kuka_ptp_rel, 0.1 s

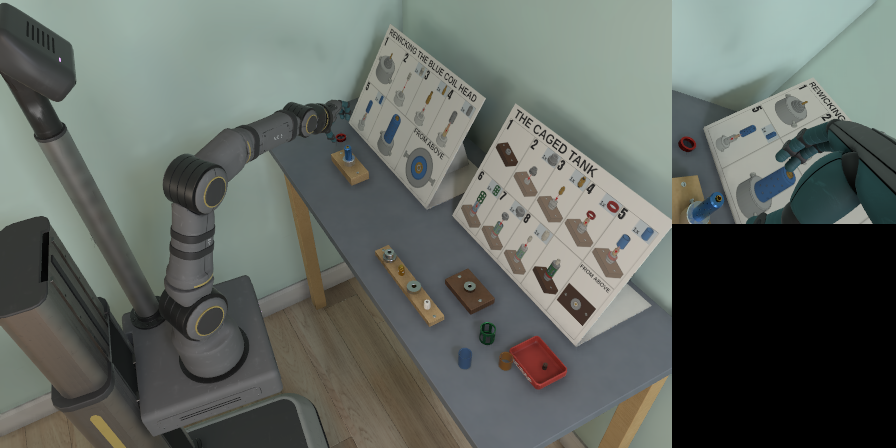R joints -28 14 13 96 -1 13 -3, 486 371 992, 27 23 -93, 69 63 36, 53, tips 13 6 105, 20 72 105, 6 72 105. Torso joints 434. Base. Camera 192 -771 1852, 15 69 -71, 94 -32 -10

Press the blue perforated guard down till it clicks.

END
